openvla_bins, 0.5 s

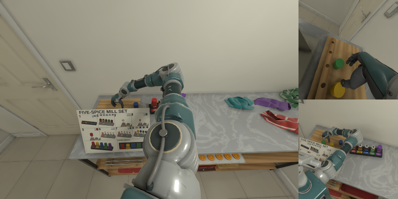R -250 53 811, 1 72 70, -94 -23 25, 54, tips 15 12 125, 24 81 126, 6 82 126, -10 40 66, -21 39 60. Base. Head -70 45. Camera 711, 0 -71 -71

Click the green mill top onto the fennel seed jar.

96 145 135 128 119 120 144 128 128 128 128 128 128 128 128 128 128 128 128 128 128 128 128 128 128 128 128
